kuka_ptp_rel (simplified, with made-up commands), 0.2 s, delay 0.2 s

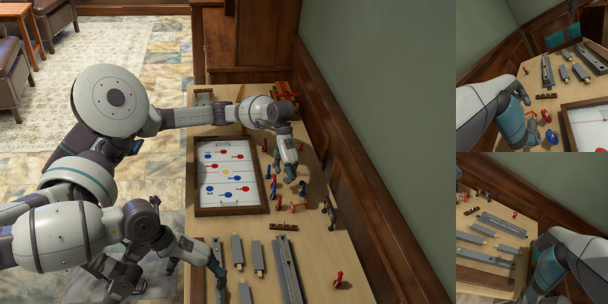R joints 65 121 -11 134 99 -53 41, 543 -400 230, 0 0 -100, 100 0 0, 119, tips 21 -14 152, 30 130 154, 6 130 155. L joints 106 45 -46 104 87 -82 -3, 759 133 139, -5 -7 -100, -55 83 -3, 20, tips 24 -30 133, 25 -86 135, 9 -54 93. Torso joints 227. Base. Camera 711 -965 1127, -12 77 -63, 99 16 2

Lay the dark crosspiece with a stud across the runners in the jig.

R: PTP_REL {A1 -0.01, A2 0.06, A3 0.11, A4 0.07, A5 0.01, A6 -0.03, A7 0.09}
L: PTP_REL {A1 1.92, A2 -7.01, A3 -1.42, A4 -8.34, A5 1.91, A6 -2.35, A7 -10.12}
